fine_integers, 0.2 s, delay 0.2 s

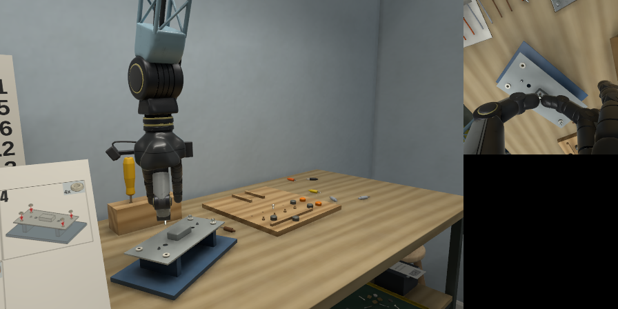R 716 0 111, 0 -1 -100, 59 -81 0, 1, tips 0 -14 158, 30 111 167, 0 10 160, -30 111 168. Camera 296 537 349, 43 -89 -17, -90 -43 -2
71611,9,11060,29831,9677,-106,137,0,-1425,15823,3034,11083,16738,0,1042,16002,-3034,11089,16793

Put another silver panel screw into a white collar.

72957,5602,9741,29515,10675,-17,0,0,-1233,15689,3034,11064,16749,0,762,15848,-3034,11030,16715
